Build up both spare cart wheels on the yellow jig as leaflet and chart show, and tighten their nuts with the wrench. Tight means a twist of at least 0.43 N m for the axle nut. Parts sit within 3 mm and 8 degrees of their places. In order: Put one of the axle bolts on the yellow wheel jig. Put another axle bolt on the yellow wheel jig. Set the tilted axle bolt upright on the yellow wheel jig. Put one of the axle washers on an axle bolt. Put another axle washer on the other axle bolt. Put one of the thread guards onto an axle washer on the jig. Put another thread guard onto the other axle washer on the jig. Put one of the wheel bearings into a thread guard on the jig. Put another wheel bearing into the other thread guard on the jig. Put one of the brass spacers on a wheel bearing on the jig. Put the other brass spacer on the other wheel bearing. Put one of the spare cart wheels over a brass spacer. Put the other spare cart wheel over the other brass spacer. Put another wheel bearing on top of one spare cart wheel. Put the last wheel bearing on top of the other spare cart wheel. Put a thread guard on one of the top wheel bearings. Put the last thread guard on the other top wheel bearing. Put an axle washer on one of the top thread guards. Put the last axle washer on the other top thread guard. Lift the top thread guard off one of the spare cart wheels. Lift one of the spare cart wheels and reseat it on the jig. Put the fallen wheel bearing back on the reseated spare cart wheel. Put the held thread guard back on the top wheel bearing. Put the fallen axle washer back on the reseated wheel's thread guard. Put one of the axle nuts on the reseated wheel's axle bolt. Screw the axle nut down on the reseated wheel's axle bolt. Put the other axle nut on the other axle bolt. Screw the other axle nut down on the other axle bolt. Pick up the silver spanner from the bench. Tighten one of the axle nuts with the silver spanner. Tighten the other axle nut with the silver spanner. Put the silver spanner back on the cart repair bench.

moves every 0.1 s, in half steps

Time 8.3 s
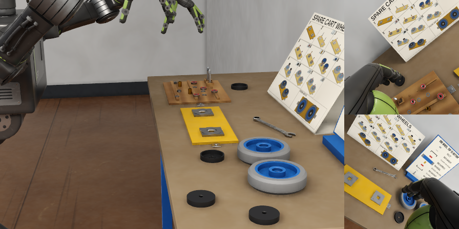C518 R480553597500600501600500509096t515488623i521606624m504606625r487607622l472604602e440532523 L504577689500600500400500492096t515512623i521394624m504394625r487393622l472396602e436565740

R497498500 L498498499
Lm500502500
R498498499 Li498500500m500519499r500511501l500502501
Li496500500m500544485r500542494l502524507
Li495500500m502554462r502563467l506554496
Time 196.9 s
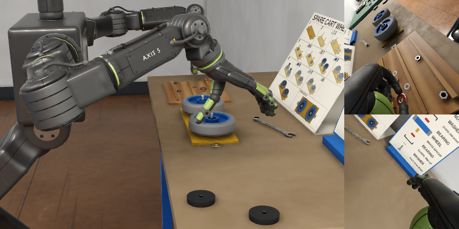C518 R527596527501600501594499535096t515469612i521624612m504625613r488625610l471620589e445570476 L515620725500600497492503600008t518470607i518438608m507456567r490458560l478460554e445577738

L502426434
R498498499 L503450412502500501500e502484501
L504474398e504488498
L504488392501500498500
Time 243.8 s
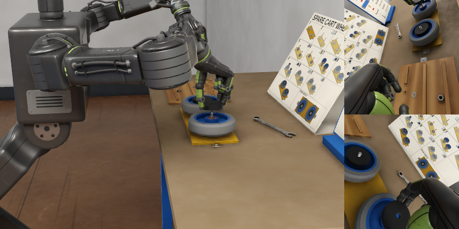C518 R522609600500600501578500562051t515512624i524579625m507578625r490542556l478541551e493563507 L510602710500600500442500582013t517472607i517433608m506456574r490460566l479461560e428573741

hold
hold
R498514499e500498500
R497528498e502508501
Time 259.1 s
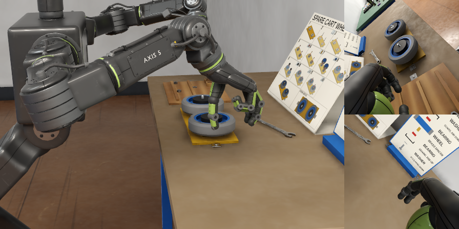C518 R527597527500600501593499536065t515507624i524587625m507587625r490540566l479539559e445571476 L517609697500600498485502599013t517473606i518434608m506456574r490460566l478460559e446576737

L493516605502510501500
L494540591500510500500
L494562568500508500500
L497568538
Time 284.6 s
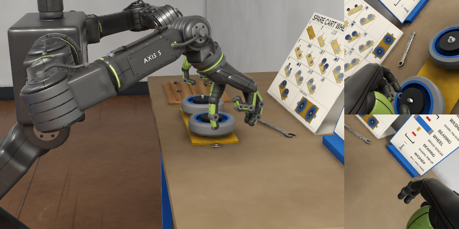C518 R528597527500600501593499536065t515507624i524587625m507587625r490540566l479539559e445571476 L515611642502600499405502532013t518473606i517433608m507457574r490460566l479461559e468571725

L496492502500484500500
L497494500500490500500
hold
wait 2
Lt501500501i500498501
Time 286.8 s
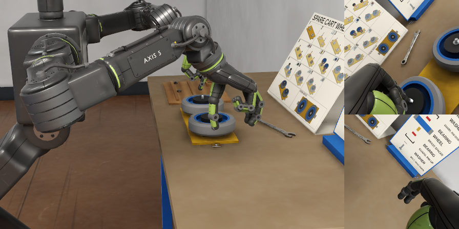C518 R528597527500600501593499536065t515507624i524587625m507587625r490540566l479539559e445571476 L515610642502600499404502527000t523454582i517451625m506457576r490461570l478462563e470570723

L500500503498508496500r500499496l500499497
L504502505496514495500i500502500
L502502507495516496500i500502500
L502500507494516495500
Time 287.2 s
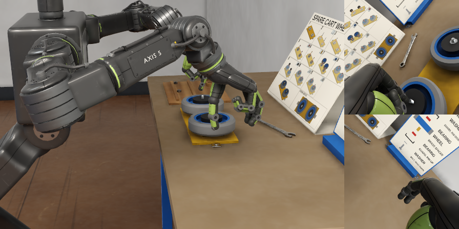C518 R528597527500600501593499536065t515507624i524587625m507587625r490540566l479539559e445571476 L516611642504600497406505535000t521456580i517453624m506456574r490460566l478461560e467572726

L504502505495518494500i500499500
L504502505496518495500
L505502504496516495500i500498501
L505502504494516495500i500498501
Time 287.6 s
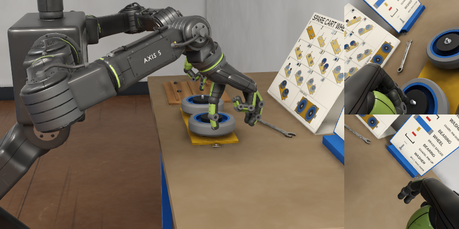C518 R527597527500600501593499536065t515507624i524587625m507587625r490540566l479539559e445571476 L518611643507599493412510546000t521456580i518454624m506456574r490460566l478461560e463574729

L504502505494516495500
L505500506495516494500
L504500505495516494500
L504502505496518495500
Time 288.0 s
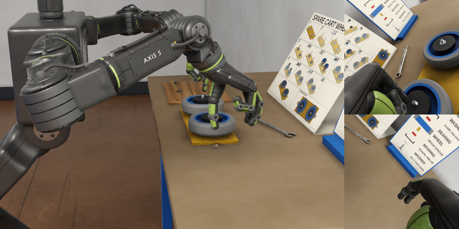C518 R528597527500600501593499536065t515507624i524587625m507587625r490540566l479539559e445571476 L519612643510599488419515556000t521456580i518452624m506456574r490460566l478461560e459576731

L504502505495518496500
L504500505494516495500
L505500504495516494500
L505502504496516495500
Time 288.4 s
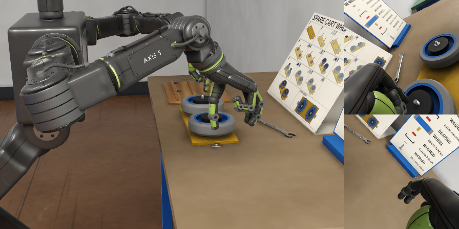C518 R527597527500600501593499536065t515507624i524587625m507587625r490540566l479539559e445571476 L520612644512598483428520566000t521456580i518452624m506456574r490460566l478461560e456577733

L504502505495516496500
L505502506494516495500
L505502506495518494500
L505500504496518495500e495502504
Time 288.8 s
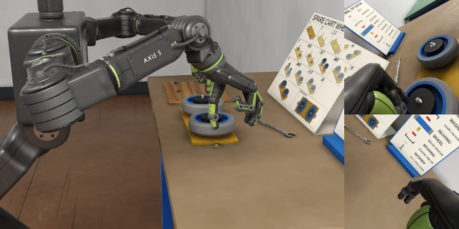C518 R527597527500600501593499536065t515507624i524587625m507587625r490540566l479539559e445571476 L522613645513597478437525574000t521456580i518452624m506456574r490460566l478461560e454578733

L505500504495516496500
L505502504494516495500
L504504505495516494500
L504502505496516495500
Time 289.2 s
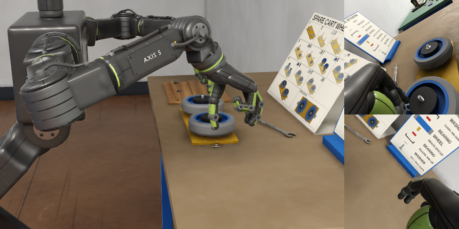C518 R528597527500600501593499536065t515507624i524587625m507587625r490540566l479539559e445570476 L523614645513595472448530580000t521456580i518452624m506456574r490460566l478461560e454580733

L506500505496518495500
L505502504496518495500
L505502504494516495500
L504504505494516495500
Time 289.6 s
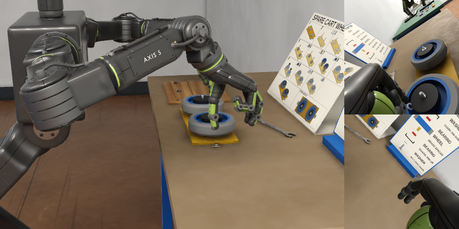C518 R528597527500600501593499536065t515507624i524587625m507587625r490540566l479539559e445570476 L525614645513594467460535585000t521456580i518452624m506456574r490460566l478461560e455583733

L504506505496514495500
L503510502498510496500
L500512500
L497512500
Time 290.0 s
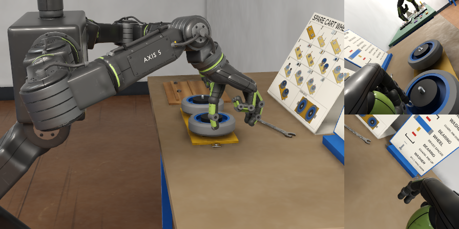C518 R528597527500600501593499536065t515507624i524587625m507587625r490540566l479539559e445570476 L526617646513593464467538587000t521456580i518452624m506456574r490460566l478461560e455586732

hold
hold
hold
L500500500e502494501
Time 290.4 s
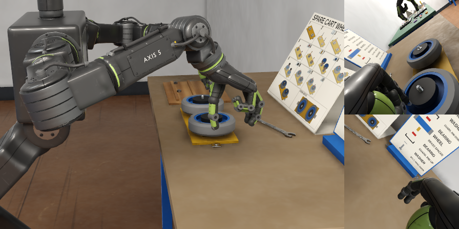C518 R528597527500600501593499536065t515507624i524587625m507587625r490540566l479539559e445570476 L526618646513593465467538587000t521456580i518452624m506456574r490460566l478461560e455586732

L502500497
L503500500
L500502500
hold
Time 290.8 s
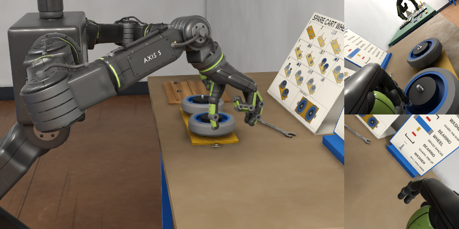C518 R528597527500600501593499536065t515507624i524587625m507587625r490540566l479539559e445571476 L526618645513593465467538587000t521456580i518452625m506456574r490460566l478461560e456586732

Li499500500
hold
hold
Li500499500
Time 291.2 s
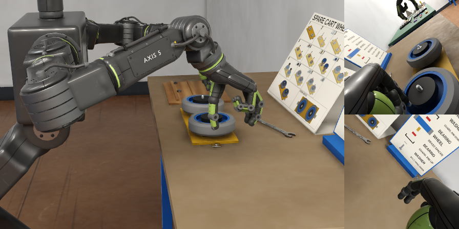C518 R527597527500600501593499536065t515507624i524587625m507587625r490540566l479539559e445571476 L526618645513593465467538587000t521456580i517452624m506456574r490460566l478461560e456586732

hold
L500498503
hold
hold
